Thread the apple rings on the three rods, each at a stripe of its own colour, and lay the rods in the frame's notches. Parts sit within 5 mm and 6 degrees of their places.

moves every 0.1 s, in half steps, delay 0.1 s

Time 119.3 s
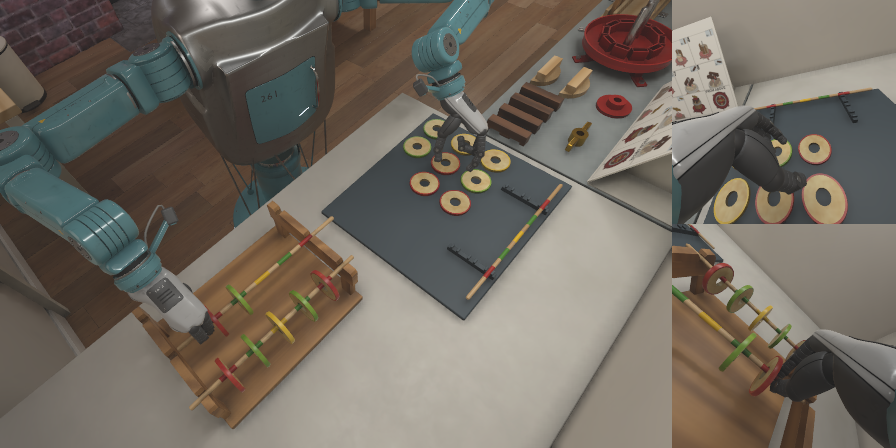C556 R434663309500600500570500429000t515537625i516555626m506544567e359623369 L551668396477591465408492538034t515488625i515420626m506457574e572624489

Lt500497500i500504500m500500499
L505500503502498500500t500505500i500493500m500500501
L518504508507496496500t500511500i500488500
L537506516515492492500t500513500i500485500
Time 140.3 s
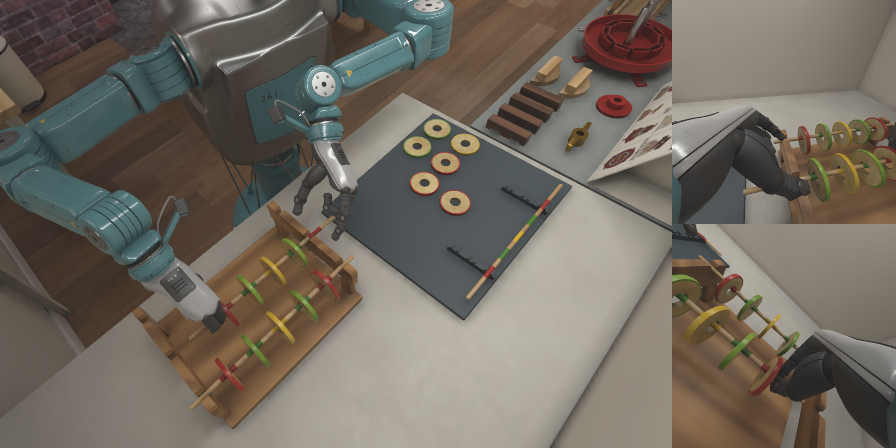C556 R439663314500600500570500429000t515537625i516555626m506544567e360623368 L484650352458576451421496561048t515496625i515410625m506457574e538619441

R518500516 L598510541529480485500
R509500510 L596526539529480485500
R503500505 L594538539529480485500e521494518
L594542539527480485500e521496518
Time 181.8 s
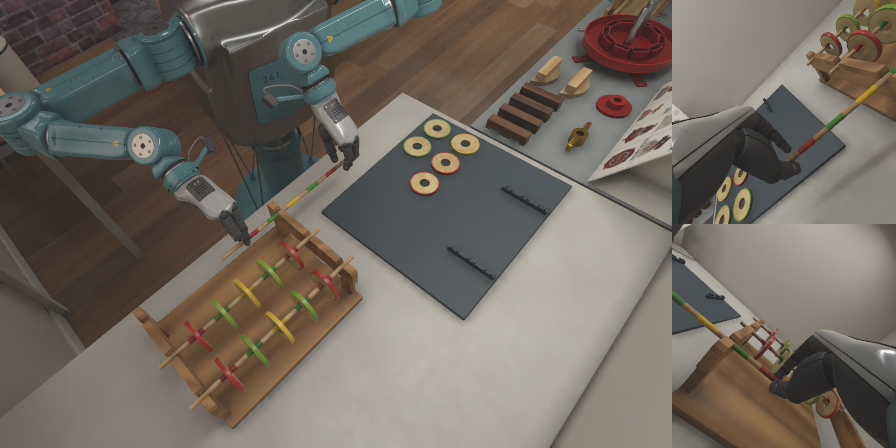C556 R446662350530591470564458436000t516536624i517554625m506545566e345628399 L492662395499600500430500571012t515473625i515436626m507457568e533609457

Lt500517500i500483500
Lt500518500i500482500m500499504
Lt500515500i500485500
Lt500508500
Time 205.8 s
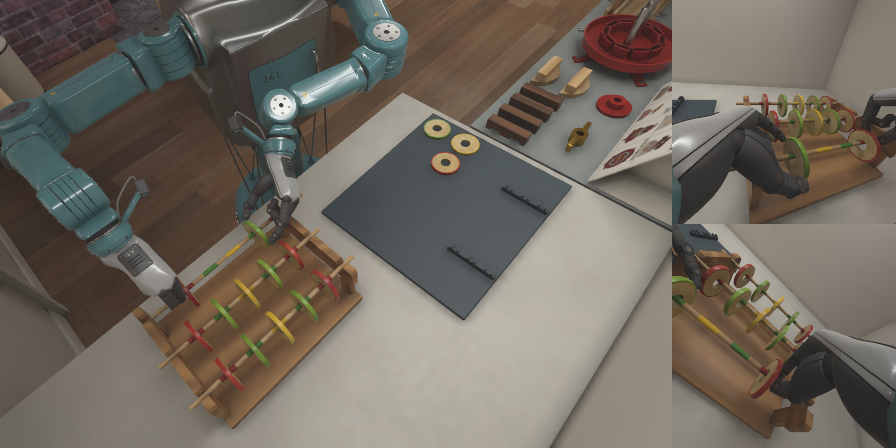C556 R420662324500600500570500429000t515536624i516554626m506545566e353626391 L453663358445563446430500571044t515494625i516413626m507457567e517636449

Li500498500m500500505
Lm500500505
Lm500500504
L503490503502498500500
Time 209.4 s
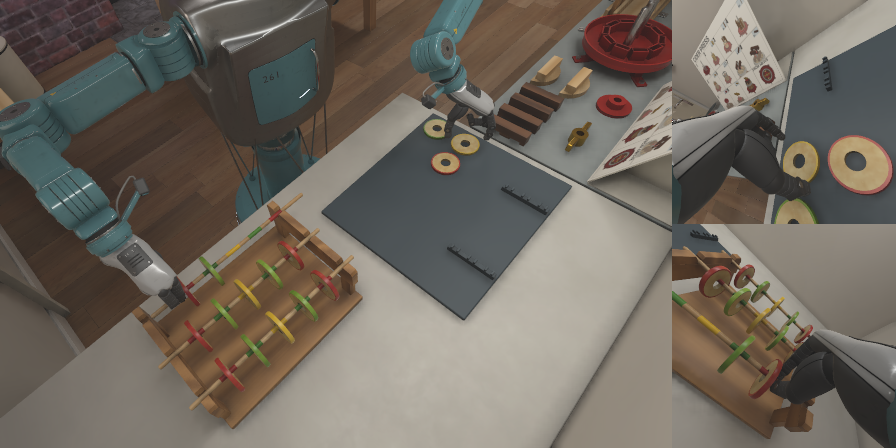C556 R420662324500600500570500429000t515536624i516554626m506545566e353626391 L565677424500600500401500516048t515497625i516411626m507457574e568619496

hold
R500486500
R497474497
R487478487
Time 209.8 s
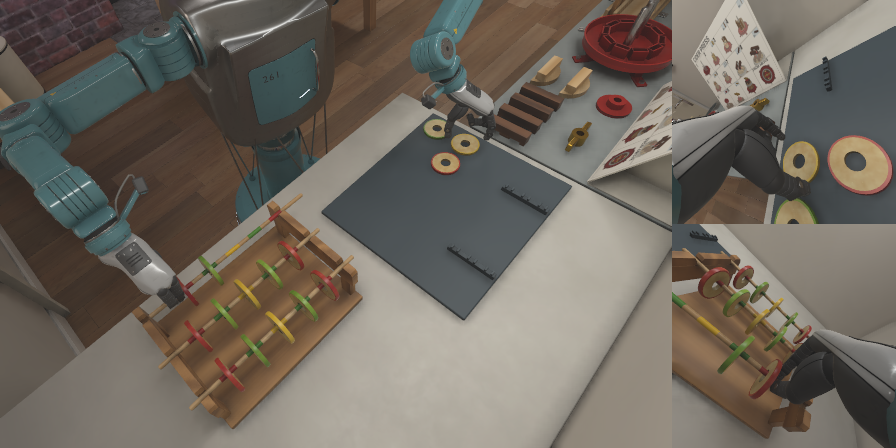C556 R420660324500600500570500429000t515536624i516554626m506545566e353626391 L565677424500600500401500516048t515497625i516411626m507457574e568619496

R478492478
R481506482
R489512488
R495514495
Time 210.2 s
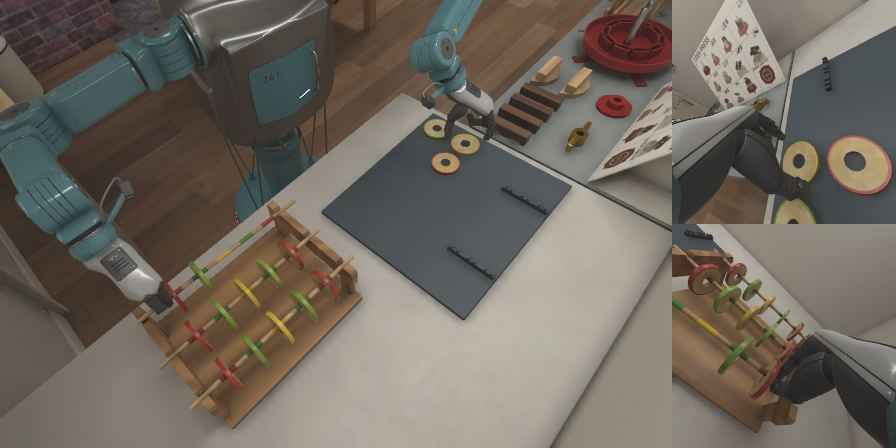C556 R416659320500600500570500429000t515536624i516554626m506545566e354626390 L565677424500600500401500516048t515497625i516411626m507457574e568619496

R498514499
R500510500
hold
hold
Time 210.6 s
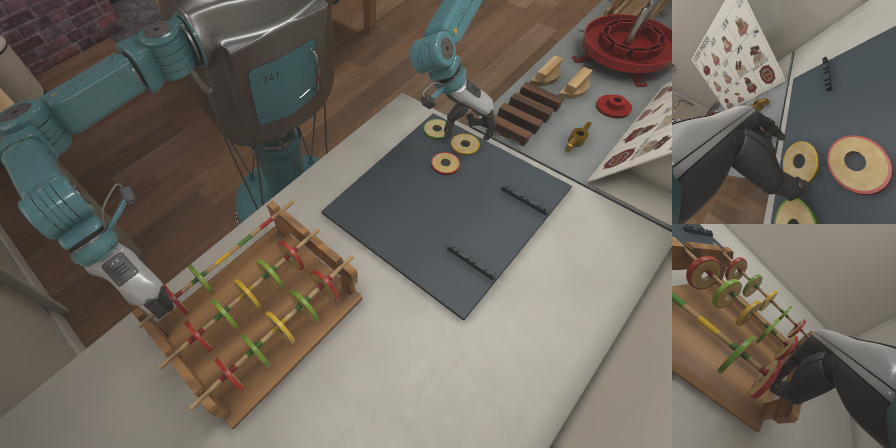C556 R416662320500600500570500429000t515536624i516554625m506545566e353627390 L565677424500600500401500516048t515497625i516411626m507457574e568619496

hold
hold
Rt500503499i500498499
Rt500499500i500499500
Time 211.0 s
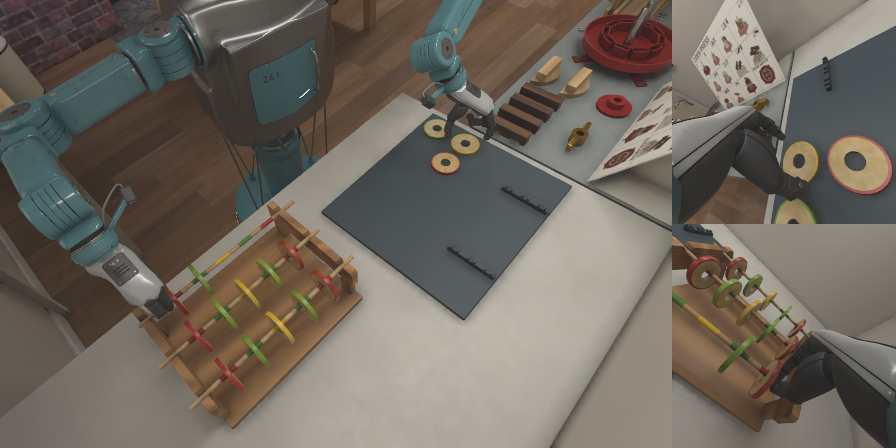C556 R416662320500600500570500429000t515536624i516554625m506545566e353627390 L565677424500600500401500516048t515497625i516411626m507457574e568619496

Ri500501500
Rt500498500i500502500
Rt500498500i500503500
Rt500497500i499503500
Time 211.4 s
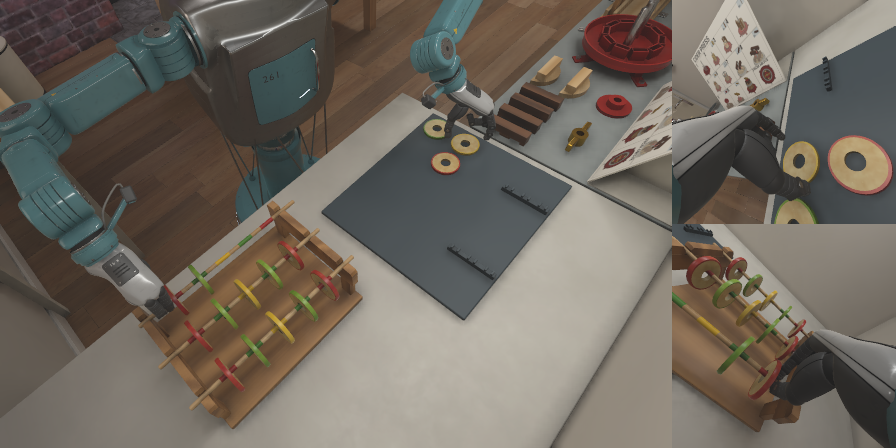C556 R416662320500600500570500429001t515534624i516555625m506545566e354627390 L565677424500600500401500516048t515497625i516411626m507457574e568619496

Rt500496500i499507500m500500502
Rt500498500
Rm500500502
Rt501499500m500500502
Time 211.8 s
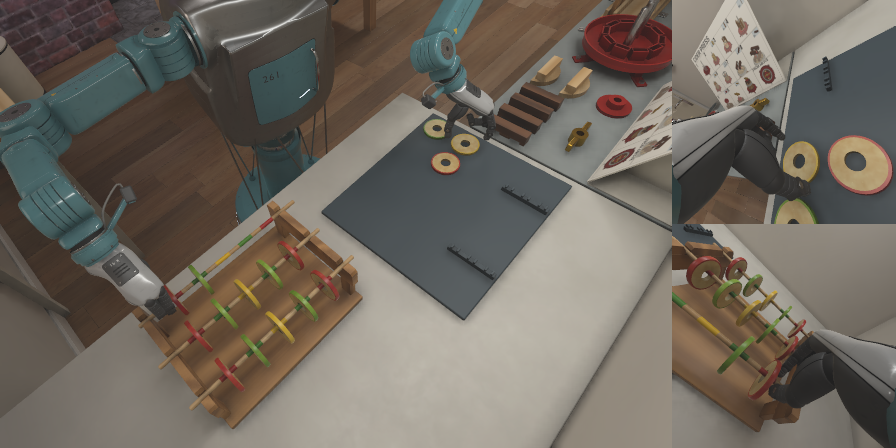C556 R416662320500600500570500429007t514531624i516562625m506545568e354627390 L565677424500600500401500516048t515497625i516411626m507457574e568619496

Rm500500502
Rm500500502
Rm500500502
Rm500500502
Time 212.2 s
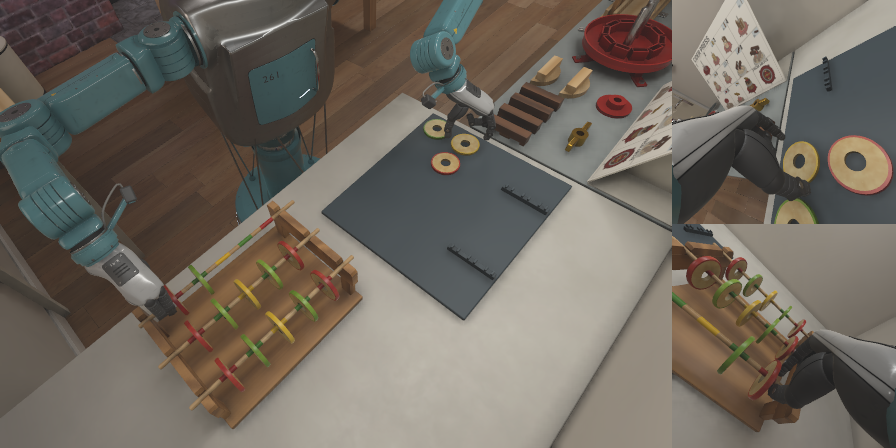C556 R416662320500600500570500429008t515530624i515563625m506544571e354627390 L565677424500600500401500516048t515497625i516411626m507457574e568619496

Rm500500502
Rm500500502
hold
Rm500499501
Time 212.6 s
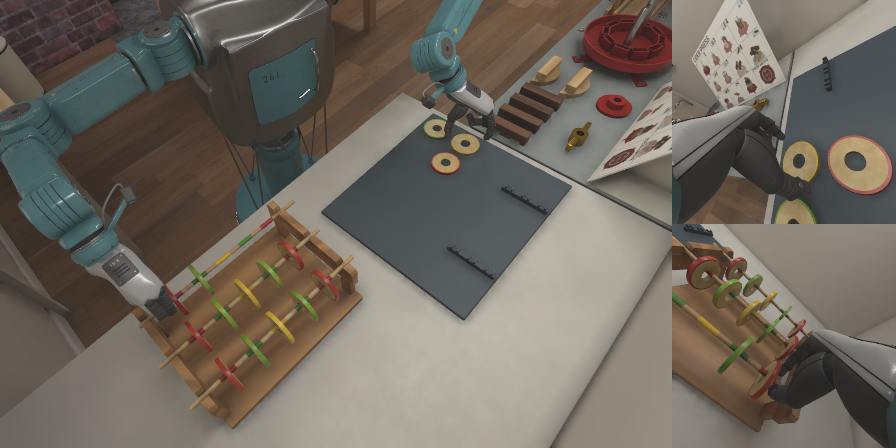C556 R416662320500600500570500429008t515530624i515563625m506544573e354627390 L565677424500600500401500516048t515497625i516411626m507457574e568619496

Rm500499501
hold
hold
R498504499
R495508497
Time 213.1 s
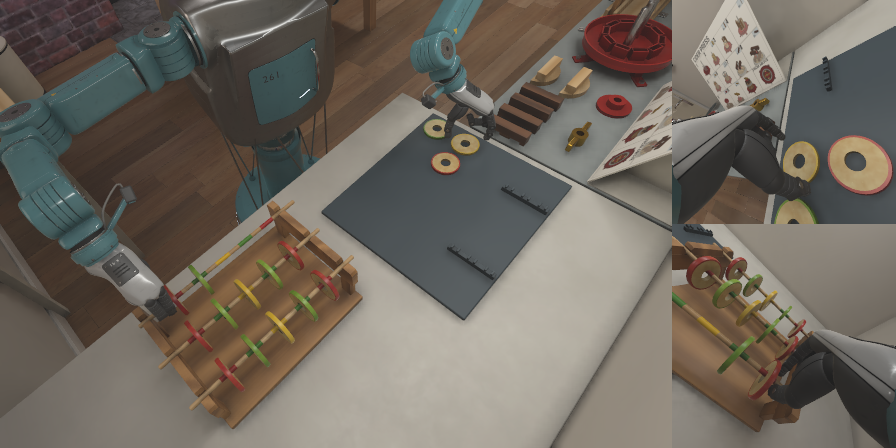C556 R416662320500600500570500429008t515530624i515563625m506543574e354627390 L565677424500600500401500516048t515497625i516411626m507457574e568619496

R495508497
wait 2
Ri500499500
Rt500504500i501495500
hold
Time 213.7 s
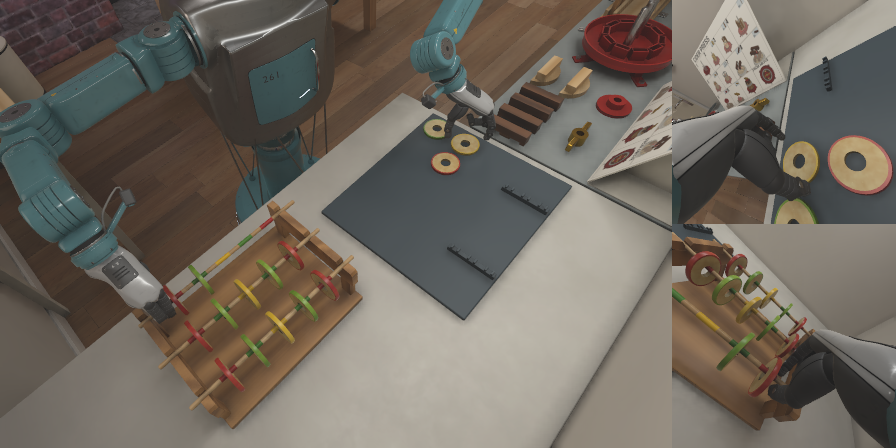C556 R415663319500600500570500429008t515530624i515563625m506543574e353627390 L565677424500600500401500516048t515497625i516411626m507457574e568619496

Ri501495500
Rt500503500i500495500
Rt500503500i500495500
Rt499503501i500494500
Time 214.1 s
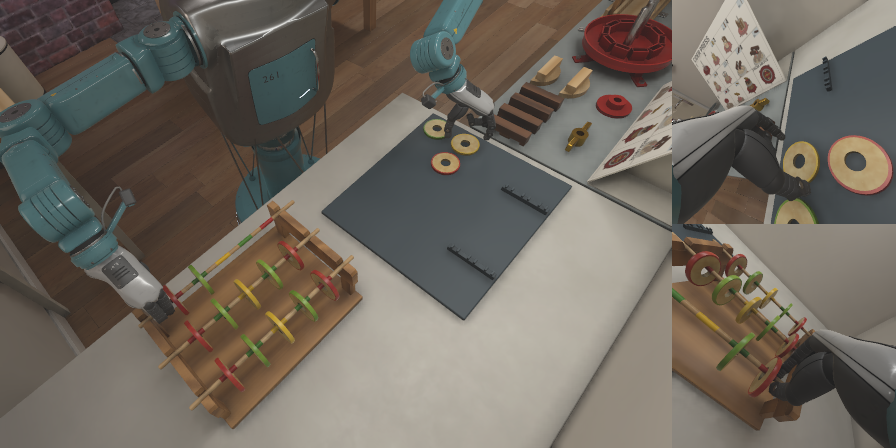C556 R415663319500600500570500429001t516534624i516557626m506543574e353627390 L565677424500600500401500516048t515497625i516411626m507457574e568619496

Rt499500500i501497499
Rt500504498i501494497m500500498
Rt501505498i501495498m500500497
Rt501508498i501495499m500500497
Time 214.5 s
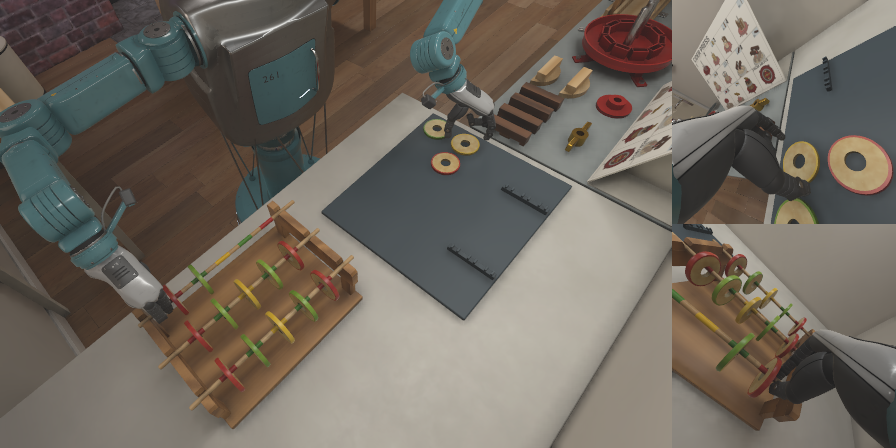C556 R415663319500600500570500429000t515534625i517554625m506543574e353627390 L565677424500600500401500516048t515497625i516411626m507457574e568619496

Rm500500497
Rt501506499i501494498m500500497
Rm500500497
hold
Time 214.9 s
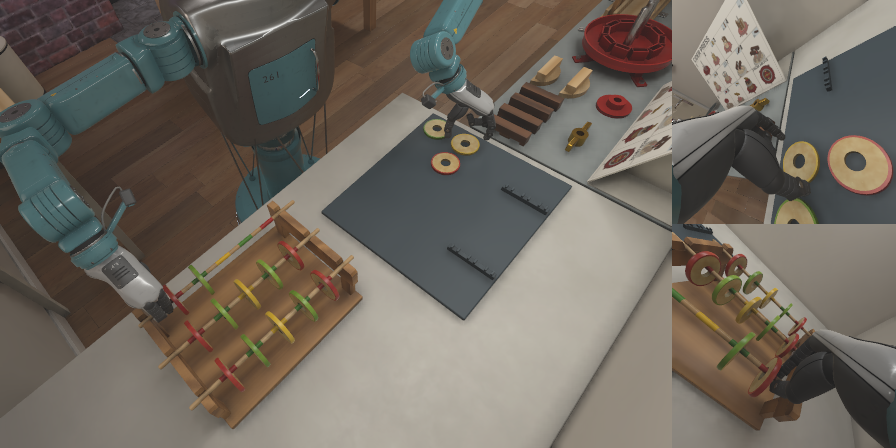C556 R415663319500600500570500429000t515536624i517554626m506544570e353627390 L565677424500600500401500516048t515497625i516411626m507457574e568619496

Rm500501498
hold
hold
hold
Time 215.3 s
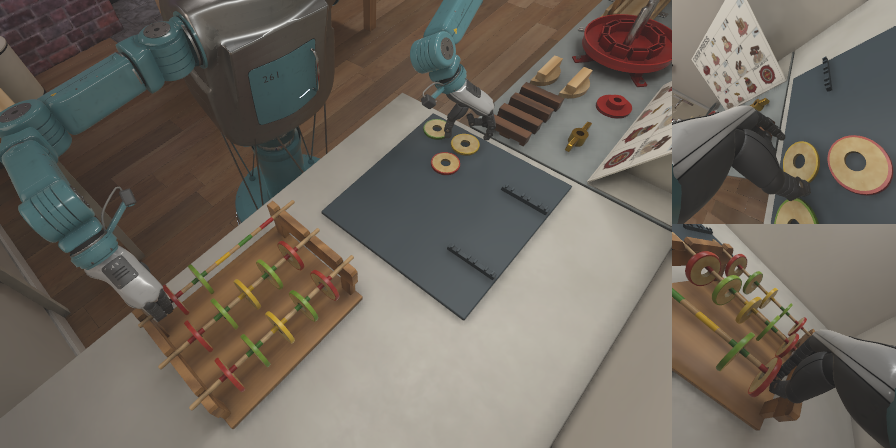C556 R415663319500600500570500429000t516536625i517554626m506544567e353627390 L565677424500600500401500516048t515497625i516411626m507457574e568619496

hold
R508500508498498500500
R516500517
R519500520
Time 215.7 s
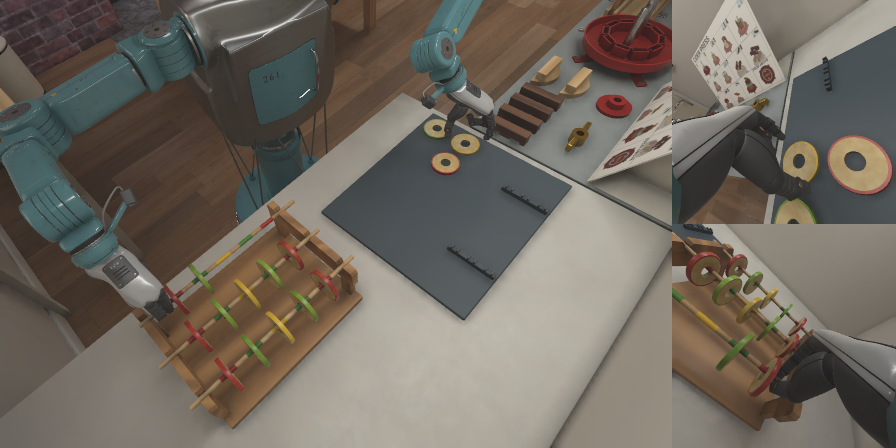C556 R416663320500600500570500429000t516536625i517554626m506545567e353627391 L565677424500600500401500516048t515497625i516411626m507457574e568619496

R519500518
R511500512
hold
hold
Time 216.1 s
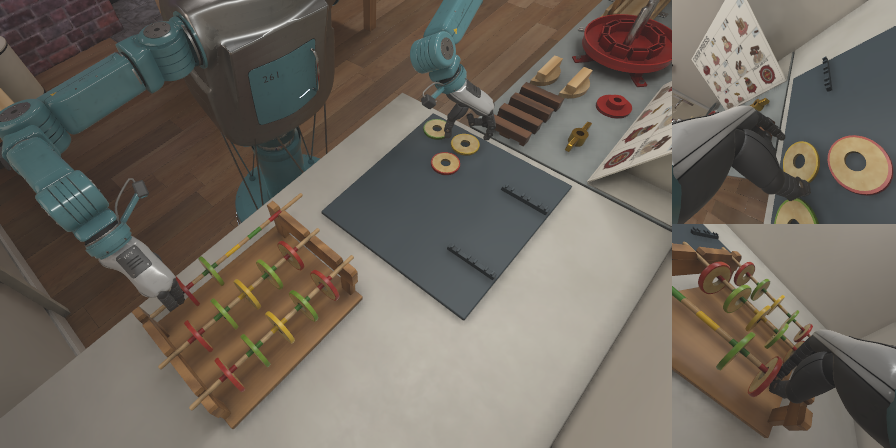C556 R419663323500600499571500429000t516536625i517554626m506545567e353627391 L565677424500600500401500516048t515497625i516411626m507457574e568619496

hold
hold
hold
L500512500t500503500i500497500
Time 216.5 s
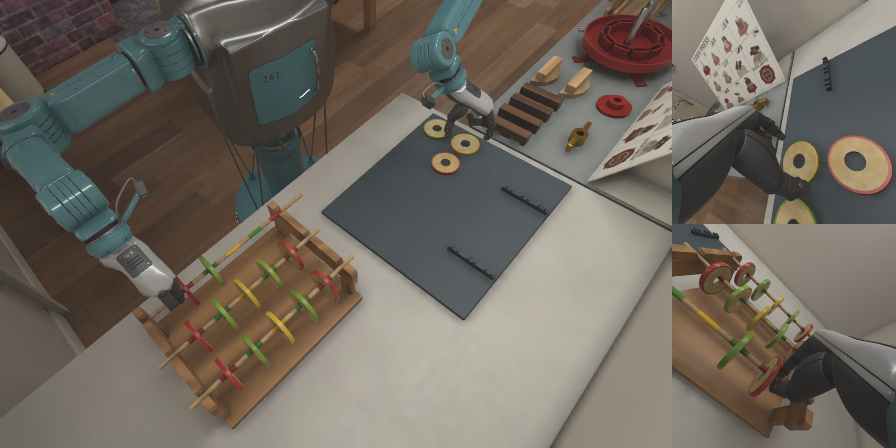C556 R419663323500600499571500429000t516536625i517554626m506545567e353627391 L565677424500600500401500516048t515497625i516411626m507457574e568619496

L500522500
L502528500t500502500
L502526500e499504494
L500516500e500502498
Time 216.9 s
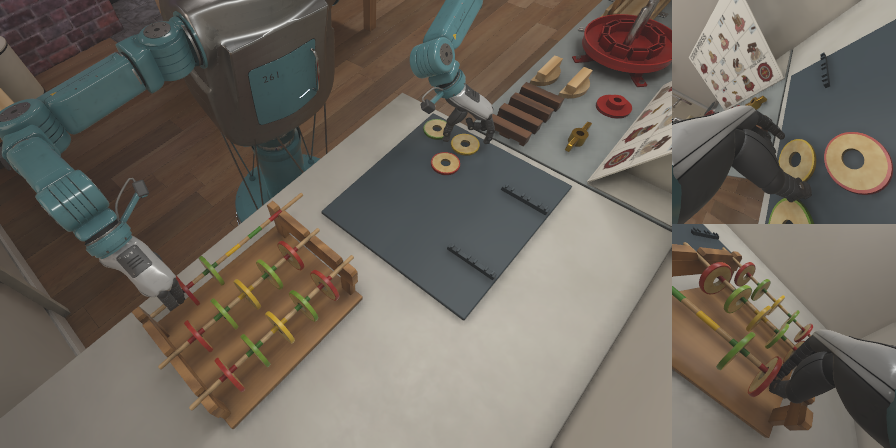C556 R419663323500600499571500429000t516536625i517554626m506545567e353627391 L565681424500600500401500516052t515499625i516408626m507457574e568621495

Le500500500
hold
hold
hold
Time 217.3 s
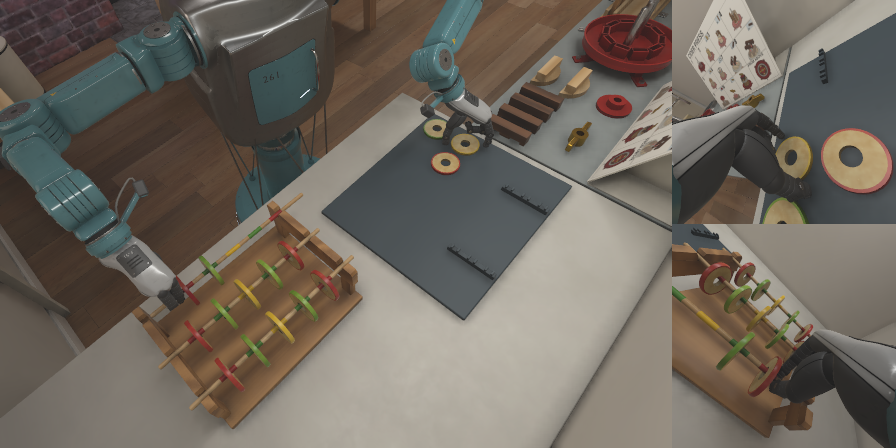C556 R419663323500600499571500429000t516536625i517554626m506545567e353627391 L565683424500600500401500516052t515499625i516408626m507457574e568621495

hold
Lt500497500i500504500
Lt500491500i500509500
Lt500489500i499511500
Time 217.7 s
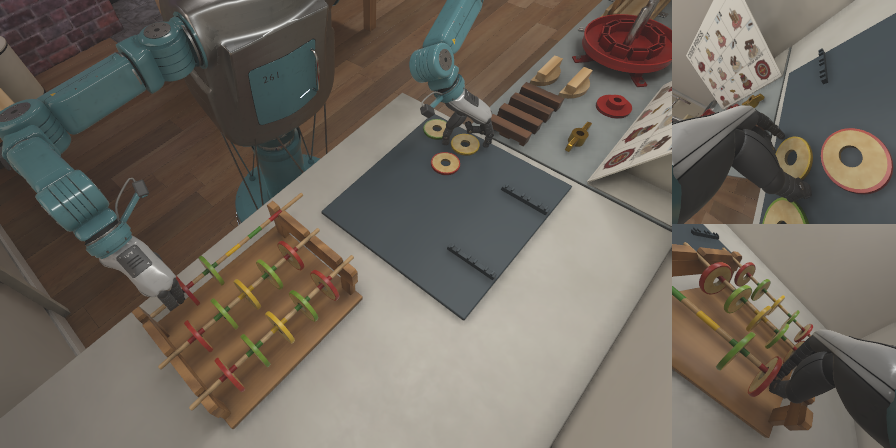C556 R419663323500600499571500429000t516536625i517554626m506545567e353627391 L565683424500600500401500516051t515499625i516408626m507457574e568621495

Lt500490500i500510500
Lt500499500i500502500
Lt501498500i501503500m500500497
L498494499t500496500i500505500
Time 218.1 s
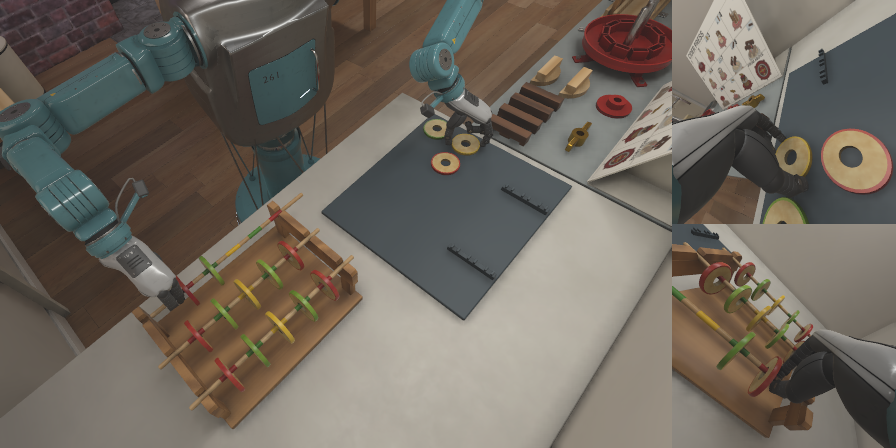C556 R419663323500600499571500429000t516536625i517554626m506545567e353627391 L565683424500600500401500516041t515492625i515415626m507457574e568621495

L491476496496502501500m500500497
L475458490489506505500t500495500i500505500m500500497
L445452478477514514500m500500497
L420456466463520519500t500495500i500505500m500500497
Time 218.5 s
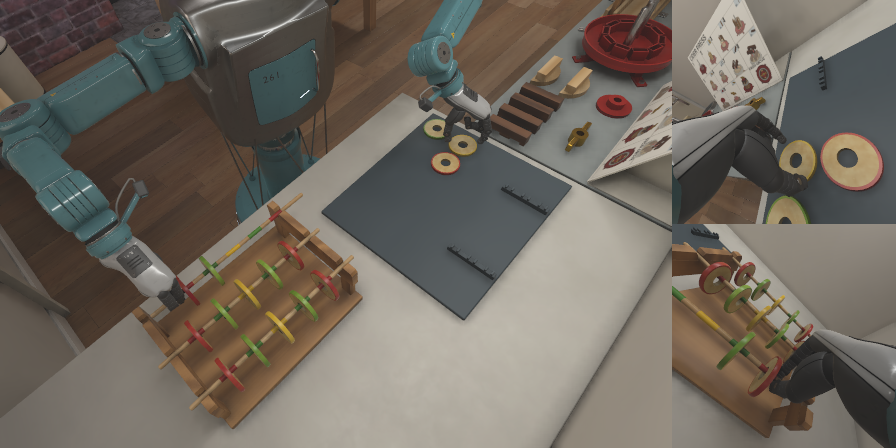C556 R419663323500600499571500429000t516536625i517554626m506545567e353627391 L563678423499600496402500518037t515489625i515419626m507457570e568619496

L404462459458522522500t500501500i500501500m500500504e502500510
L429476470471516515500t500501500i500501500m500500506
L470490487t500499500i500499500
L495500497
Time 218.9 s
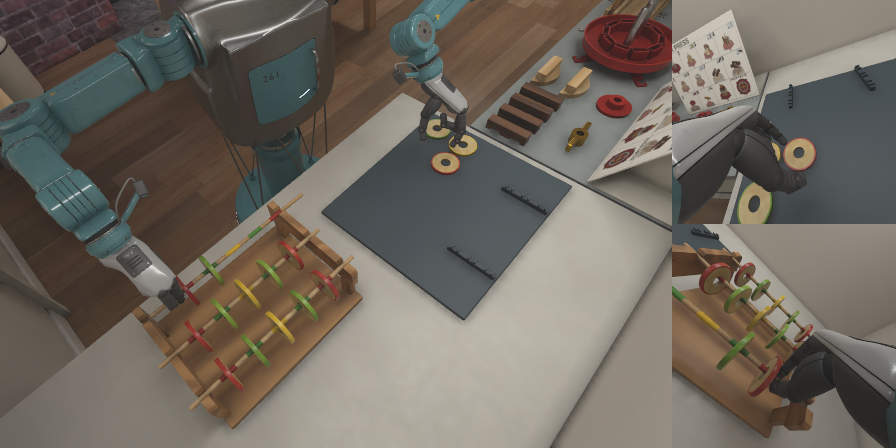C556 R419663323500600499571500429000t516536625i517554626m506545567e353627391 L545670415484595473406494532034t515488625i515422626m507457572e569619498

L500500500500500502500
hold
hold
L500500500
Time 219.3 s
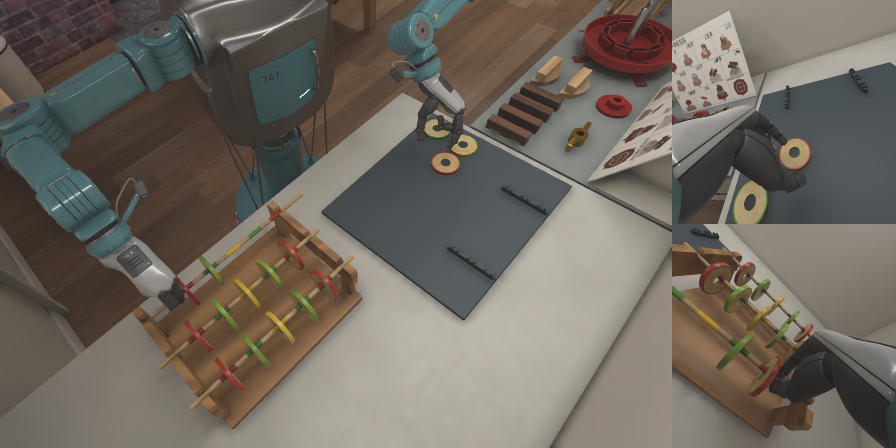C556 R419663323500600499571500429000t516536625i517554626m506545567e353627391 L545670415483595472406493533032t515486625i515421626m507457574e569619498

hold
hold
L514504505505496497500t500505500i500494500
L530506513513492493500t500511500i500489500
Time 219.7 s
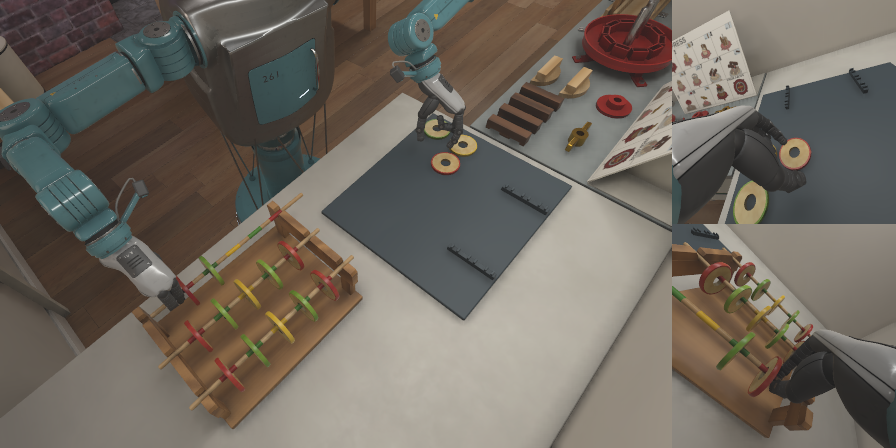C556 R419663323500600499571500429000t516536625i517554626m506545567e353627391 L545670415483595472406493533032t515486625i515421626m507457574e569619498

L546510520522490489500t500513500i500487500
L557512524527486485500
L561512525527484485500
L559514525525486486500e496492491
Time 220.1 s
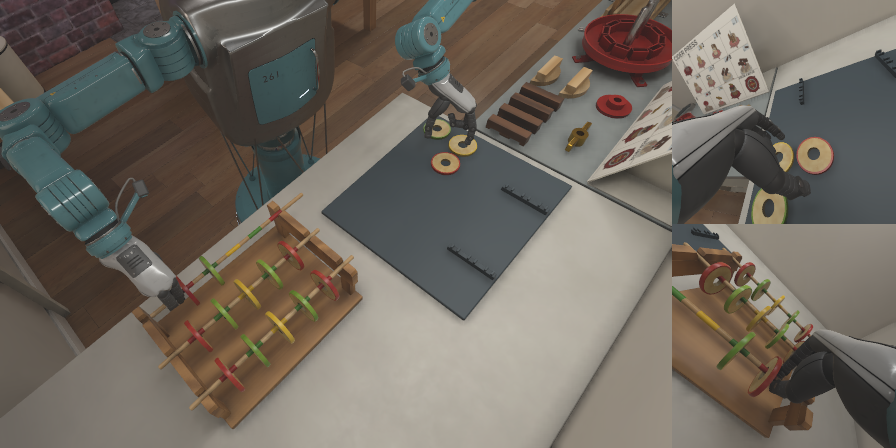C556 R419663323500600499571500429000t516536625i517554626m506545567e353627391 L554672419492599485403496525051t515498625i515408626m507457574e568618497

L543522518520490489500e496496491
R500500500 L525526510513494493500
L511518504
hold
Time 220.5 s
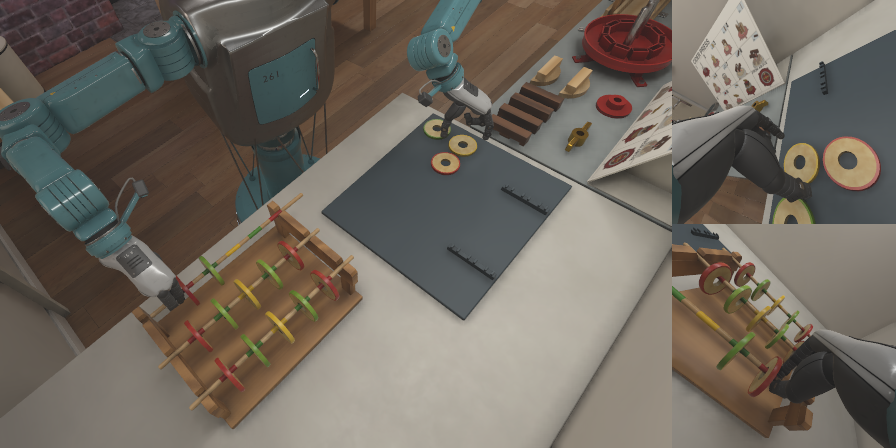C556 R419663323500600499571500429000t516536625i517554626m506545567e353626391 L564676423500600499401500517053t515500625i515407626m507457574e567617495

L500500500
hold
hold
hold
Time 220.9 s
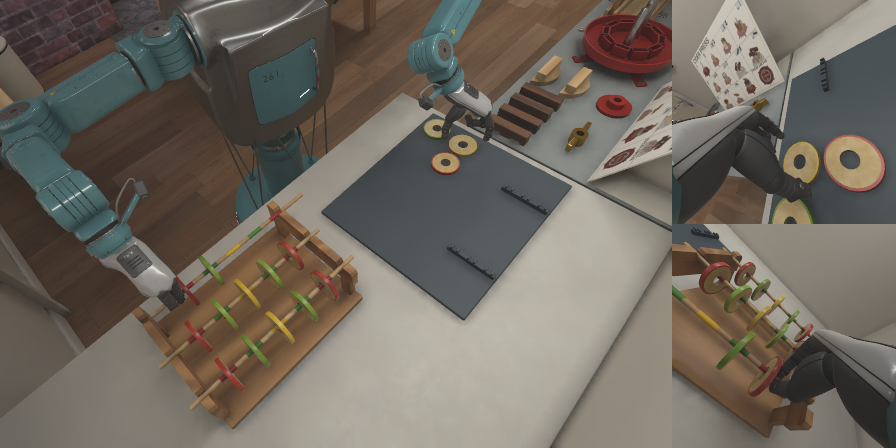C556 R419663323500600499571500429000t516536625i517554626m506545567e353626391 L564677424501600500401501516053t515500625i515407626m507457574e567618495

hold
hold
hold
hold
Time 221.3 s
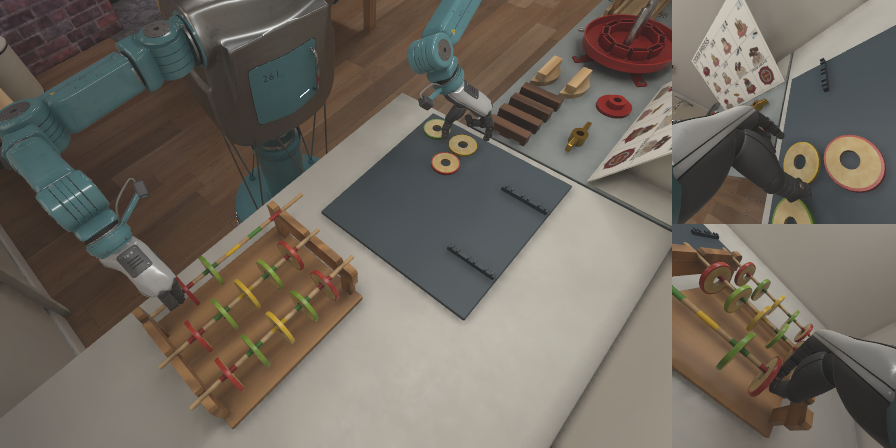C556 R419663323500600499571500429000t516536625i517554626m506545567e353626391 L564677424501600500401501516053t515500625i515407626m507457574e567618495

hold
hold
hold
hold
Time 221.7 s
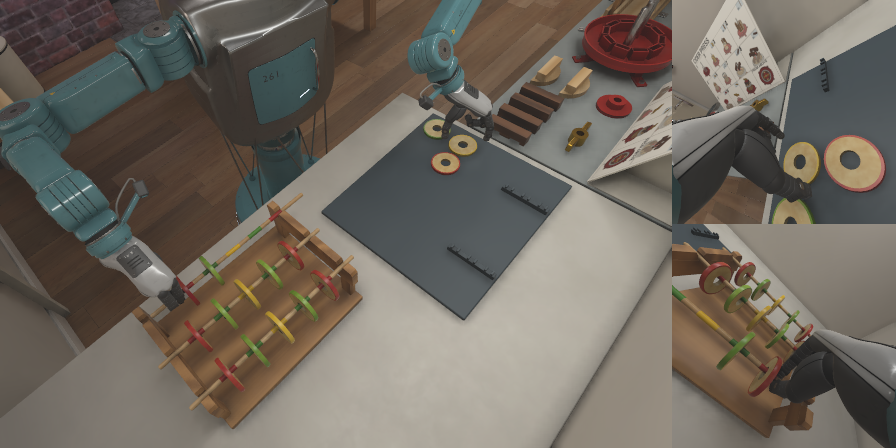C556 R419663323500600499571500429000t516536625i517554626m506545567e353626391 L564677424501600500401501516053t515500625i515407626m507457574e567618495

hold
hold
hold
hold
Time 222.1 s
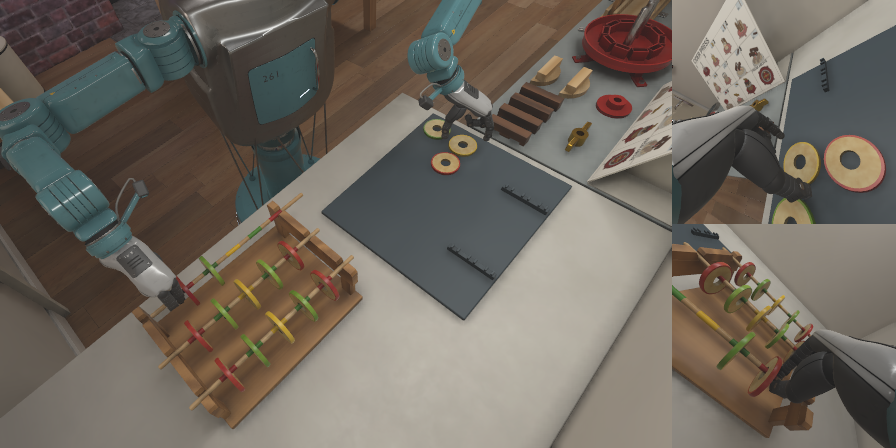C556 R419663323500600499571500429000t516536625i517554626m506545567e353626391 L564677424501600500401501516053t515500625i515407626m507457574e567618495

hold
hold
hold
hold
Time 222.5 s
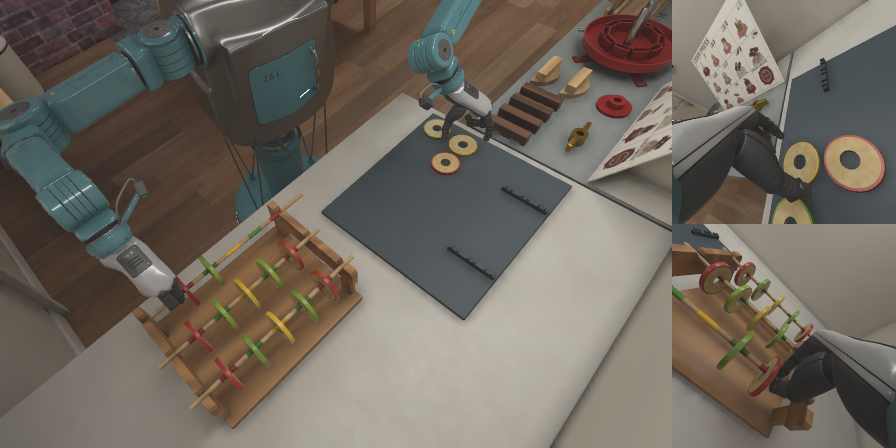C556 R419663323500600499571500429000t516536625i517554626m506545567e353626391 L564677424501600500401501516053t515500625i515407626m507457574e567618495

L500512500
L498526500
L498532499
L498528499
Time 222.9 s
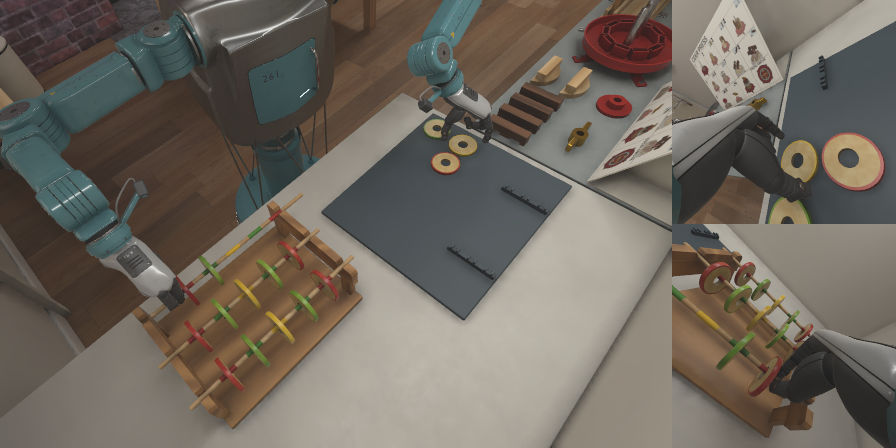C556 R419663323500600499571500429000t516536625i517554626m506545567e353626391 L564680424500600500401500516053t515500625i515407626m507457574e568619494

L500516500
hold
Lt500498500i500502500
Lt500495500i500505500m500500497
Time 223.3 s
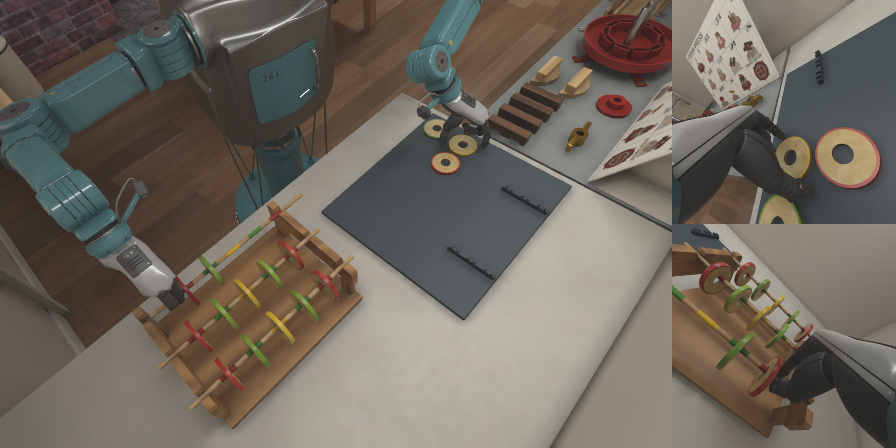C556 R419663323500600499571500429000t516536625i517554626m506545567e353626391 L564683423500600500401500516053t515500625i515407626m507457574e567621494

hold
L500502500t500494500i500505500m500500497
L500500500t500497500i500502500m500500497
Lt500499500i500500501
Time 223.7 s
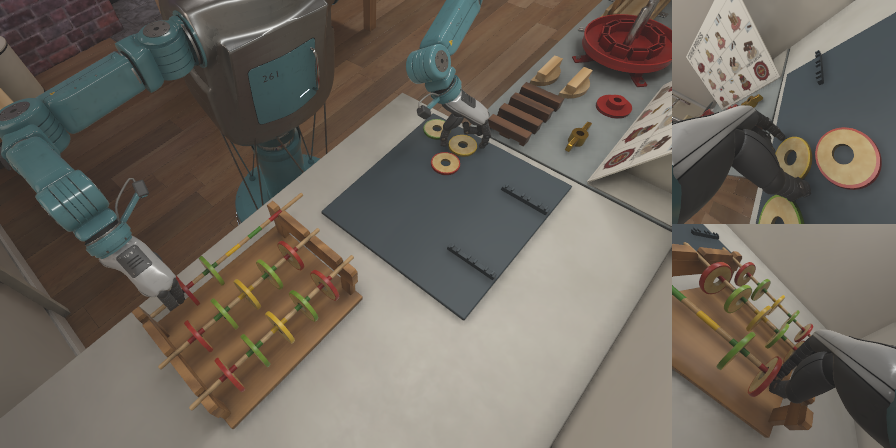C556 R419663323500600499571500429000t516536625i517554626m506545567e353626391 L564683423500600500401500516048t515497624i515411625m507457571e567621494

Lt500501500i500498500
Lm500500501
L500500500t500503500i500496499m500500505
Lt500503500
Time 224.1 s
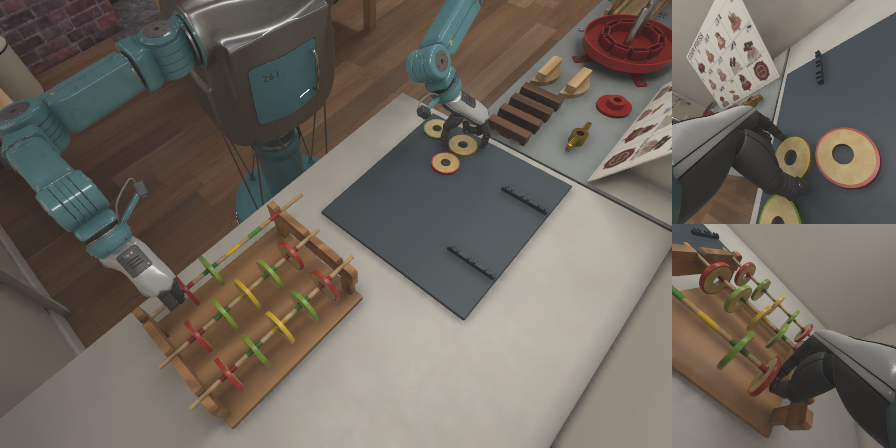C556 R419663323500600499571500429000t516536625i517554626m506545567e353627391 L564683423501600500401501516048t515496624i515410626m507457569e567621494

Lt500503500
Lt500495500i500506500
Lt500489500i500512500
Lt500489500i500512500
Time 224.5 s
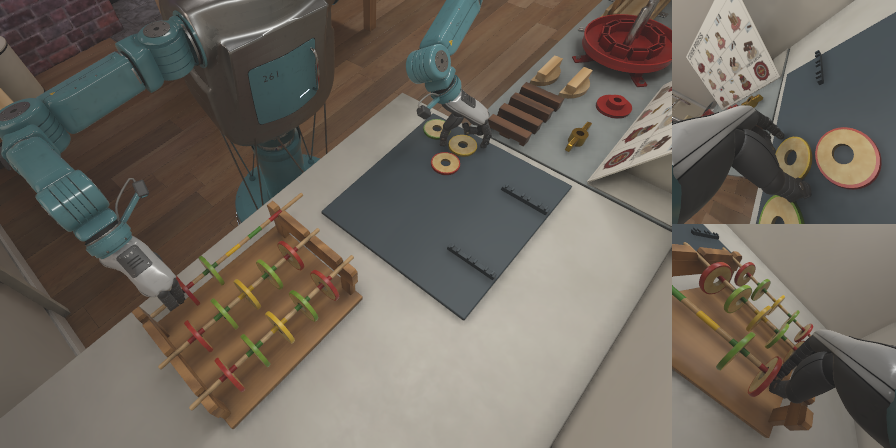C556 R419663323500600499571500429000t516536625i517554626m506545567e353626391 L564683423501600500401501516050t515498625i515409625m507457574e567621494

Lt500496500i500505500
Lt500499500
Lt501496500i501505500m500500497
L498492500498500500500t500496500
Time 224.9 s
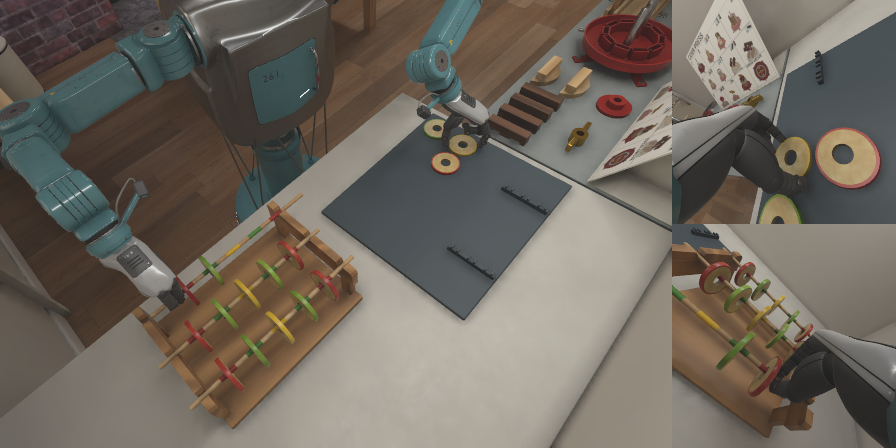C556 R419663323500600499571500429000t516536625i517554626m506545567e353626391 L564683423500600500401501516041t515492625i515416625m507457574e567621494

L491474498495502503500t500495500i501506500m500500497
L473458490487506507500t500495500m500500497
L445452478474514512500m500500497e504482516
L422456467465518518500i500505500m500500497e506490517
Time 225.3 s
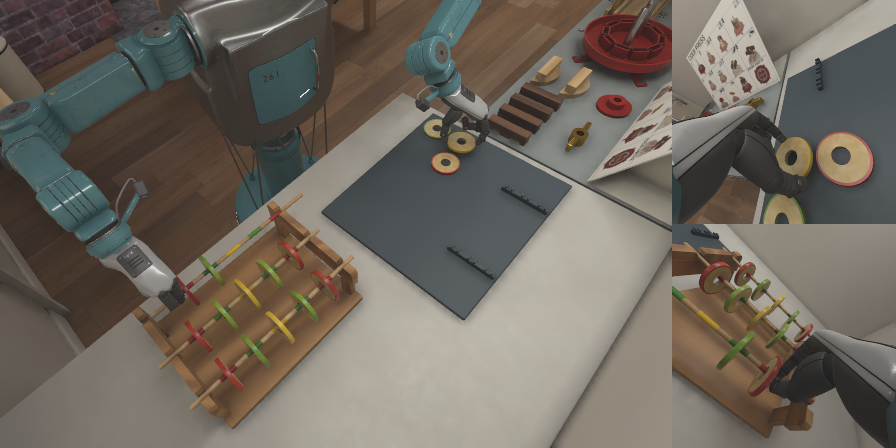C556 R419663323500600499571500429000t516536625i517554626m506545567e353626391 L561678422498600495402499518041t515492625i515417625m507457570e568619495

L406460461460522522500e501500506
L397468455460522522500e499510494
L390478452462520521500e495518481
L388486451464520521500e490524467
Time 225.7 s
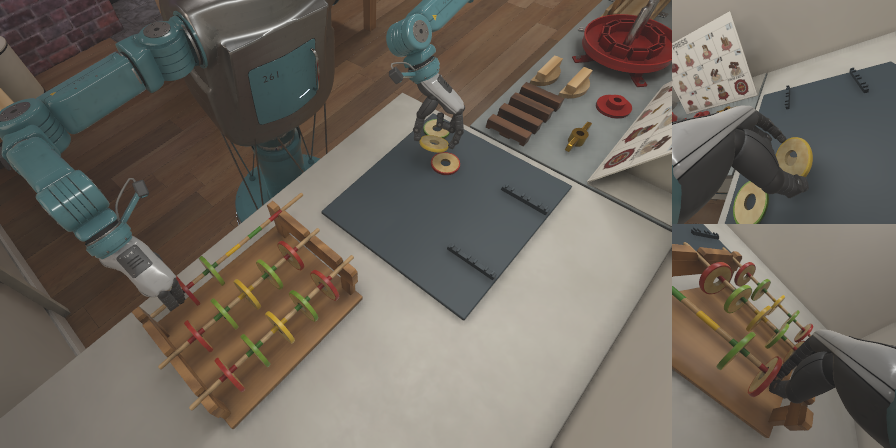C556 R419663323500600499571500429000t516536625i517554626m506545567e353627391 L541669413482594470406493534040t515492625i515417625m507457567e568619496

L390490450463520519500e487528462
L390490450463518519500e481534455
L390490450464518521500e477540454
L390490450464520521500e472546451
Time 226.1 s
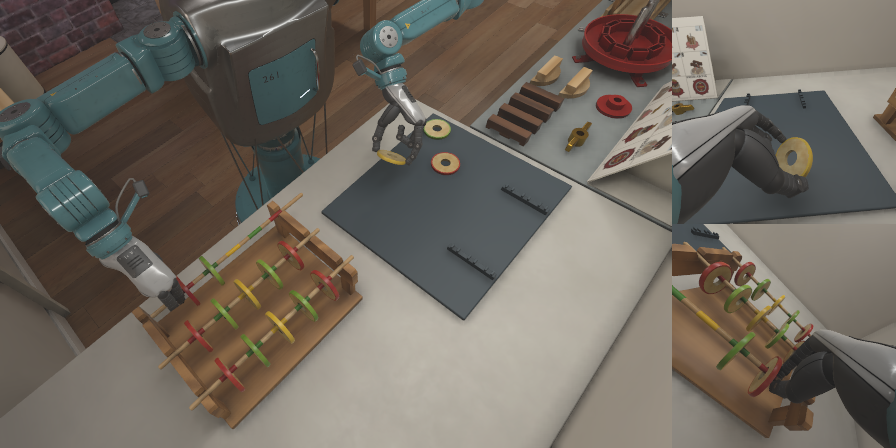C556 R419663323500600499571500429000t516536625i517554626m506545567e353627391 L517666402464579450413491549040t515492625i515417625m507457567e565625488

L390490450463520519500e468552450
L391492450463518519500e461556450
L398492452465518518500
L416498456469516516500e457576467
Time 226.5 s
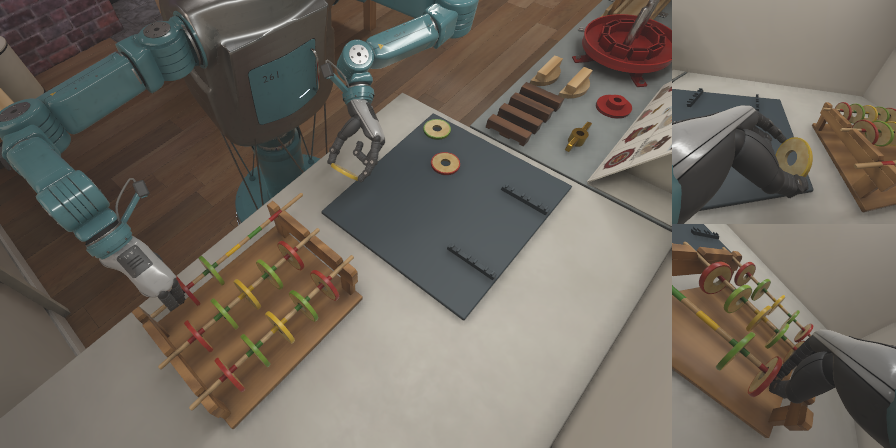C556 R419663323500600499571500429000t516536625i517554626m506545567e353627391 L493663390446558439422494563040t515492625i515417625m507457567e558635477

L441506459474512512500e463580482
L466510469482508510500e473558492
L485506487491504504500
hold
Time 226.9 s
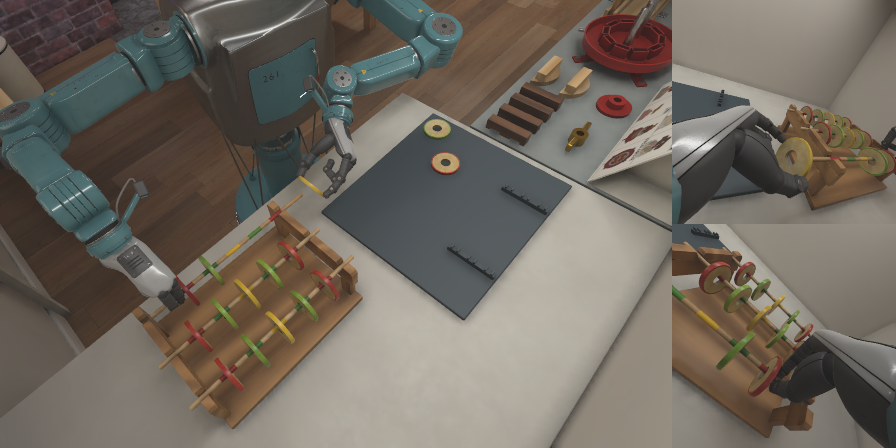C556 R419663323500600499571500429000t516536625i517554626m506545567e353627391 L478663382435540435429499571040t515492625i515417625m507457567e550649472

hold
L502502500
hold
hold
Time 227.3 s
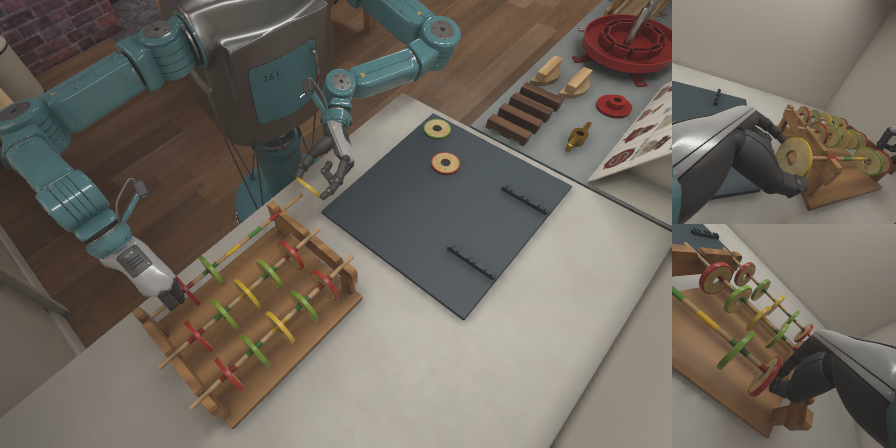C556 R419663323500600499571500429000t516536625i517554626m506545567e353627391 L478663381435539435430500571040t515492625i515417625m507457567e550650472

hold
hold
hold
hold
